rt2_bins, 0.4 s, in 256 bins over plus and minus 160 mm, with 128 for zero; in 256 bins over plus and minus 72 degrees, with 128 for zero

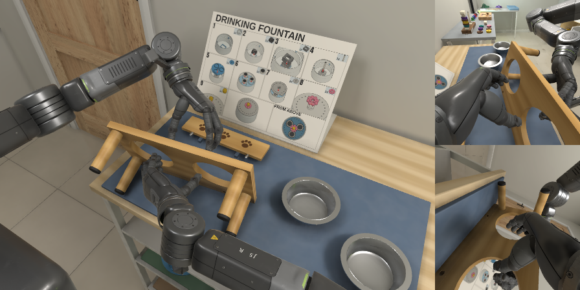R 418 -4 110, 94 17 -31, -20 98 -5, 80, tips 15 -1 124, 21 94 126, 4 94 125, -12 95 122, -27 95 107. L 491 4 146, -60 -12 -79, -15 99 -5, 84, tips 14 2 125, 21 -96 126, 4 -97 125, -13 -97 122, -28 -97 106. Base. Camera 64 -334 681, 59 37 -71, 51 -86 -2

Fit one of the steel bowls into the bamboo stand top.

0 118 130 144 127 154 132 41 128 128 128 128 128 128 128 128 128 128 128 128 128 128 128 128 128 128 128 128 128 32 128 128 128 128 128 128 128 128 128 128 128 128 128 128 128 128 128 128
